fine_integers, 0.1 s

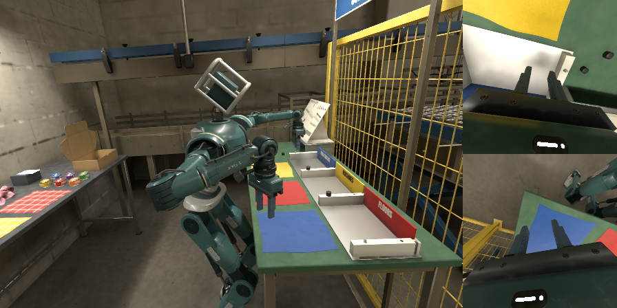R 299 -373 156, -1 0 -100, -75 66 1, 46. L 361 494 113, -1 0 -100, -28 96 0, 34. Base. Camera 419 -1027 559, -30 90 -30, 95 30 -7
29929,-37286,15579,12813,-28546,-99,4565,36080,49401,11289,4389,-31010,-25,3358,0,0,0

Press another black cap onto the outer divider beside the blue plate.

29932,-37282,15577,12812,-28542,-93,4565,34809,53889,11289,4398,-31004,-93,3358,-6,-13,-1
